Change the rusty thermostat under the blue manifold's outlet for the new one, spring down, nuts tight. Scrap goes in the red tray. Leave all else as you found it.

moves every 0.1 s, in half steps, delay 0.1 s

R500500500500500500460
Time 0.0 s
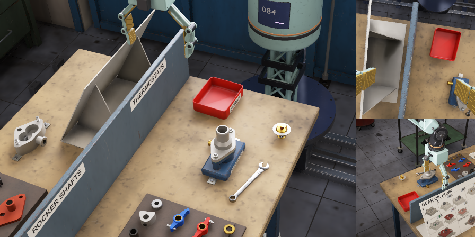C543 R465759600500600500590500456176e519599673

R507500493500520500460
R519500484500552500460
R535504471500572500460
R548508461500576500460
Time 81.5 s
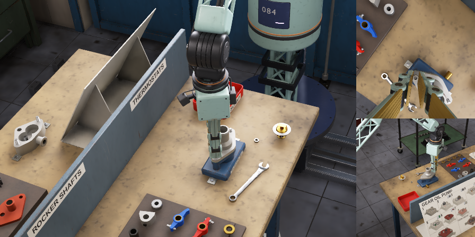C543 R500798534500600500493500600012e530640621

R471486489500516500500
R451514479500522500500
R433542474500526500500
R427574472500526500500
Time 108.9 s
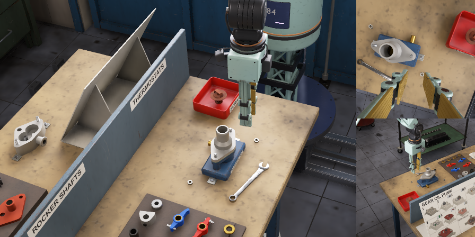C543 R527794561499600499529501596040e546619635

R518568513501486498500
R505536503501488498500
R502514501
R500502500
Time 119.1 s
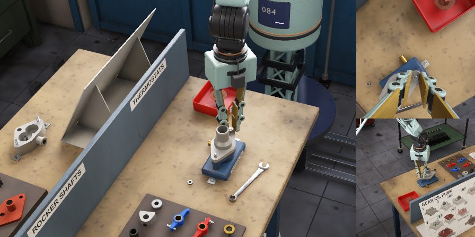C543 R512800559497600493594505534020e537623633

R500500500504414505500
R500500500504414505500
R500500500504416505500
R500502500505418503500
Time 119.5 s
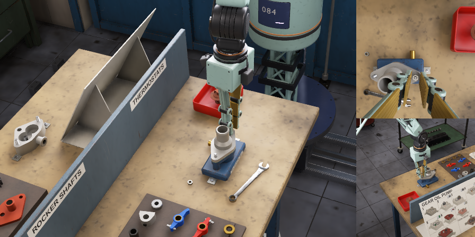C543 R513800559497600494550507587020e537623633

R498502499506420502500
R500502497507420500500
R498502499508418499500
R498502499507420497500
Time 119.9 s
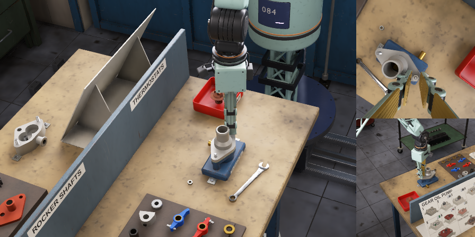C543 R512800558498600497493503600020e537624632

R500502500504432498487
R500500500501462498500
R500500500500488500500
hold
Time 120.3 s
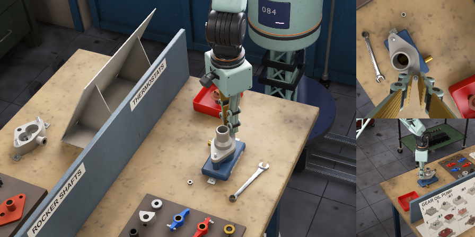C543 R512801558500600500456500590013e536626631

hold
hold
R500500500500512500500
R500500500500544500500
R500500500500570500500
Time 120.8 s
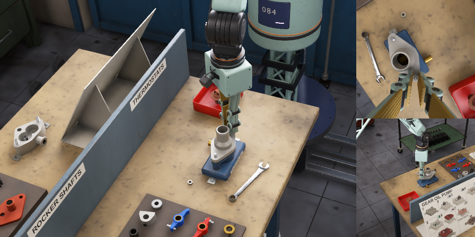C543 R512801558500600500459500591012e536626631

R500500500500582500500
R500500500500584500500
R500500500500586500500
R500500500500586500500
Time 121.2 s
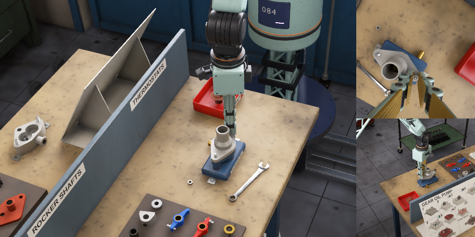C543 R512801558500600500512500599012e536626631

R500500500500586500500
R500500500500586500500
R500500500500588500500
R500500500501586498500
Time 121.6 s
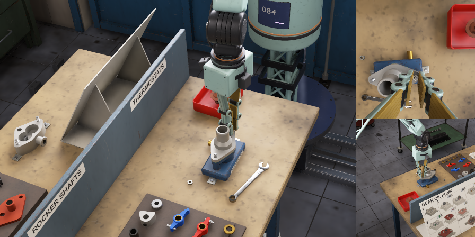C543 R512801558500600500568500573012e536626631

R500500500500586500500
R500500500500586500500
R500500500500586500500
R500500500498586499500
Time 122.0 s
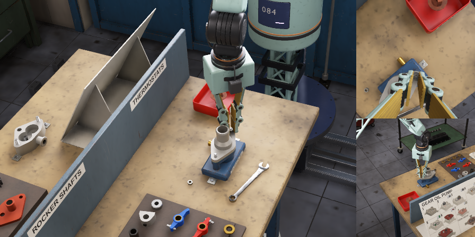C543 R512801558499600500598500520012e536626631

R500500500498586499500
R500500500500586500500
R500500500501586498500
R500500500501586498500
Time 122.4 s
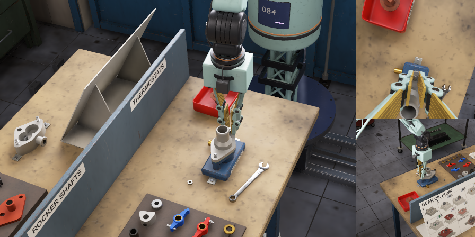C543 R512801558500600500591500459012e536626631

R500500500500588500500
R500500500500586500500
R500500500500586500500
R500500500500586500500
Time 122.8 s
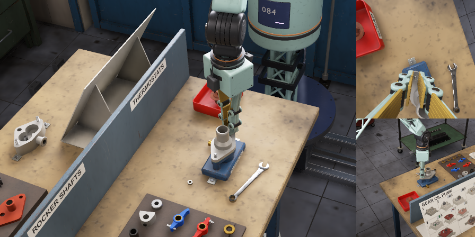C543 R512801558500600500550500413012e536626631

R500500500500586500500
R500500500500586500500
R500500500498586499500
R500500500500586500500
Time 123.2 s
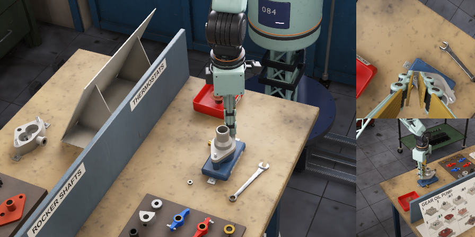C543 R512801558500600500490500401012e536626631

R500500500500586500500
R500500500500586500500
R500500500500586500500
R500500500500588500500
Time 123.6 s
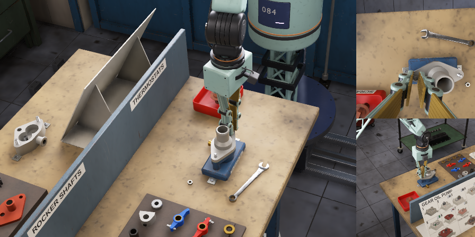C543 R512801558500600500434500425012e536626631

R500500500500586500500
R500500500500586500500
R500500500500586500500
R500500500500564500500
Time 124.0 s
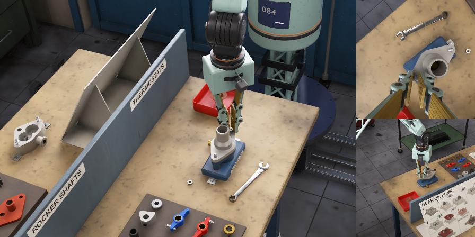C543 R512801558500600500402500478012e536626631

R500500500499530502500
hold
R500500500500500500500
hold
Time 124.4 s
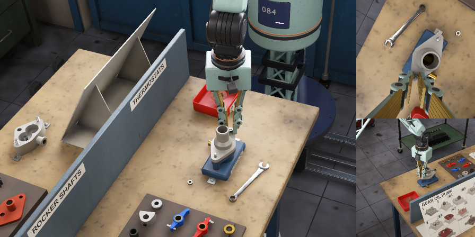C543 R512801558499600500400500507012e536626631

R500500500500500500510
R500500500500500500508
hold
hold
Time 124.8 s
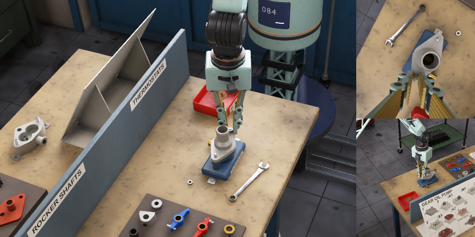C543 R512801558500600500400500507020e536626631

hold
R500498500499480502500
R500498500498446503500
R500498500495424504500
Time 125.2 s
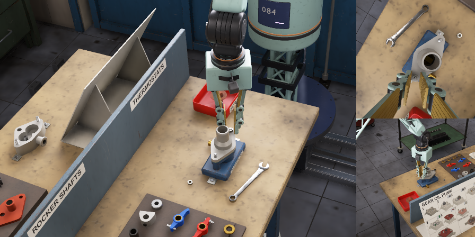C543 R512801558499600499400499497020e536626631

R502498501495418504500
R500498503495416507500
R502498501497416508500
R500500500498418506500
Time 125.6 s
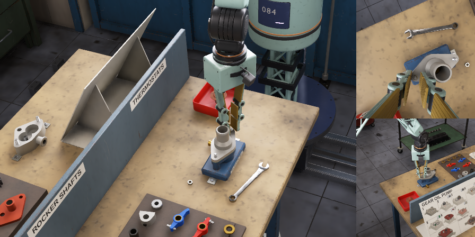C543 R512800558497600495419495441020e537624633

R500500500501418506500
R499500502502416504500
R500500500504416505500
R500500500504414505500
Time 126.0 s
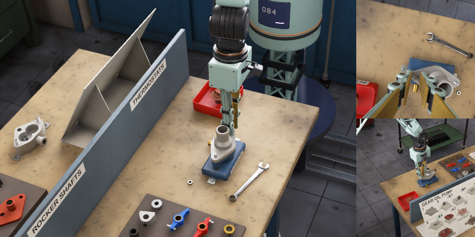C543 R512800559497600494467493406020e537623633

R500500500503414507500
R500500500503414507500
R500500500504414505500
R501500498504414505500
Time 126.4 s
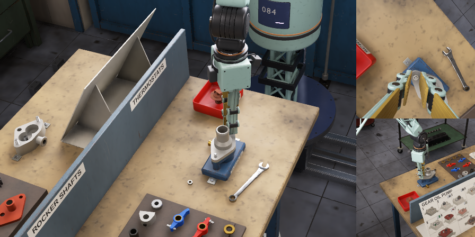C543 R512800559497600494528495404020e537623633

R500500500502414504500
R500500500502414504500
R499500502503414507500
R500500500503416507500
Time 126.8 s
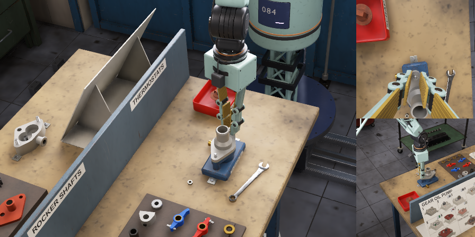C543 R512800558497600494579498438020e537623633

R500500500504414505500
R500500500504414505500
R500500500504414505500
R500500500501414506500
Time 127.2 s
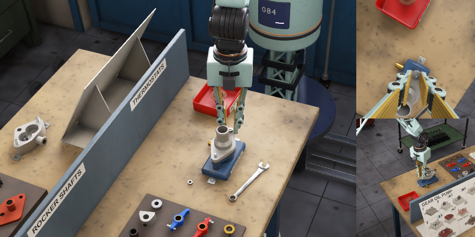C543 R512800559497600494599502488020e537623633

R500500500501414506500
R500500500504414505500
R500500500504416505500
R500502500504414505500
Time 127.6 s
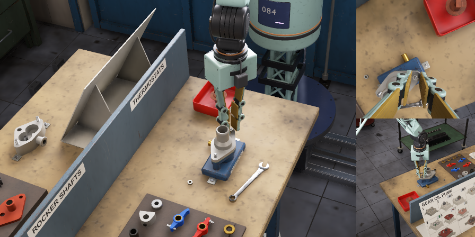C543 R512800558497600494583506555020e537623633

R500500500501414506500
R500500500502414504500
R500500500505418503500
R498502499506420502500
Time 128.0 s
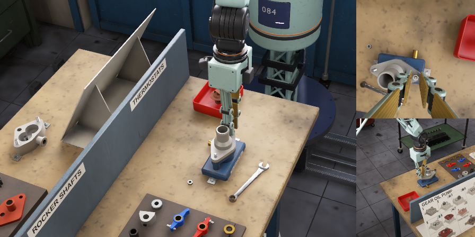C543 R512800559497600494536506593020e537623633

R500502497507420500500
R498502499507420500500
R498502499507420500500
R500500500506432499487
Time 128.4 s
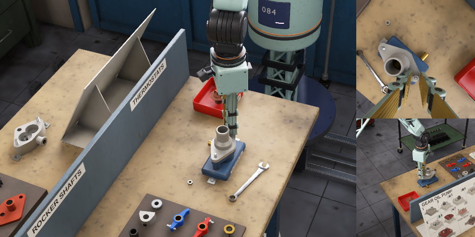C543 R512801558499600498486502599020e536625632

R501502498503460500500
R500500500
hold
hold
